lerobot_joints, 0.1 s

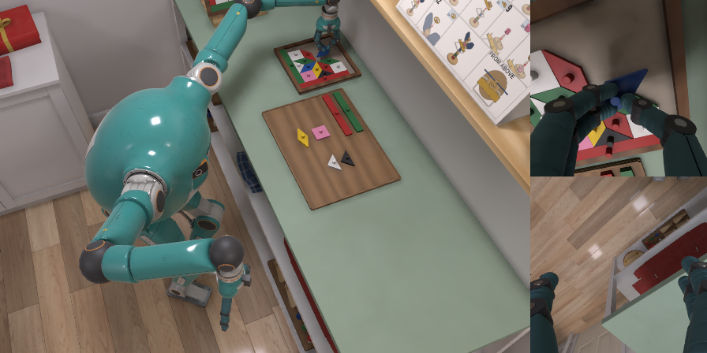R joints 37 124 8 91 -56 104 106, 407 -452 247, 0 0 -100, 0 100 0, 126, tips 0 -75 146, 12 74 147, -12 74 147. L joints 83 109 -67 64 -69 87 -5, 417 677 65, 0 -1 -100, 96 29 0, 2, tips 0 10 145, 12 -9 147, -12 -8 147. Torso joints 373. Base. Camera 620 -884 1443, -16 54 -82, 96 26 -1
{"right_j1.pos": 36.9, "right_j2.pos": 124.4, "right_j3.pos": 7.7, "right_j4.pos": 91.4, "right_j5.pos": -56.3, "right_j6.pos": 103.7, "right_j7.pos": 105.8, "right_grip.pos": 100, "right_thumb_x.pos": 0.0, "right_thumb_y.pos": -74.9, "right_thumb_z.pos": 145.6, "right_index_x.pos": 11.5, "right_index_y.pos": 73.6, "right_index_z.pos": 146.7, "right_middle_x.pos": -11.5, "right_middle_y.pos": 73.6, "right_middle_z.pos": 146.7, "left_j1.pos": 82.6, "left_j2.pos": 109.0, "left_j3.pos": -66.8, "left_j4.pos": 64.1, "left_j5.pos": -69.5, "left_j6.pos": 86.7, "left_j7.pos": -5.1, "left_grip.pos": 2, "left_thumb_x.pos": 0.0, "left_thumb_y.pos": 10.3, "left_thumb_z.pos": 145.4, "left_index_x.pos": 11.5, "left_index_y.pos": -8.9, "left_index_z.pos": 147.0, "left_middle_x.pos": -11.5, "left_middle_y.pos": -8.4, "left_middle_z.pos": 146.6, "t1.pos": 372.7, "forward.pos": 0.0, "left.pos": 0.0, "turn_left.pos": 0.0}

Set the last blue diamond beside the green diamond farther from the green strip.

{"right_j1.pos": 37.0, "right_j2.pos": 124.4, "right_j3.pos": 7.6, "right_j4.pos": 91.4, "right_j5.pos": -56.3, "right_j6.pos": 103.7, "right_j7.pos": 105.8, "right_grip.pos": 100, "right_thumb_x.pos": 0.0, "right_thumb_y.pos": -74.9, "right_thumb_z.pos": 145.6, "right_index_x.pos": 11.5, "right_index_y.pos": 73.6, "right_index_z.pos": 146.8, "right_middle_x.pos": -11.5, "right_middle_y.pos": 73.6, "right_middle_z.pos": 146.8, "left_j1.pos": 82.3, "left_j2.pos": 107.9, "left_j3.pos": -66.8, "left_j4.pos": 61.9, "left_j5.pos": -70.0, "left_j6.pos": 86.3, "left_j7.pos": -8.9, "left_grip.pos": 0, "left_thumb_x.pos": 0.0, "left_thumb_y.pos": 8.9, "left_thumb_z.pos": 145.1, "left_index_x.pos": 11.5, "left_index_y.pos": -7.7, "left_index_z.pos": 146.4, "left_middle_x.pos": -11.5, "left_middle_y.pos": -8.1, "left_middle_z.pos": 145.8, "t1.pos": 372.7, "forward.pos": 0.0, "left.pos": 0.0, "turn_left.pos": 0.0}
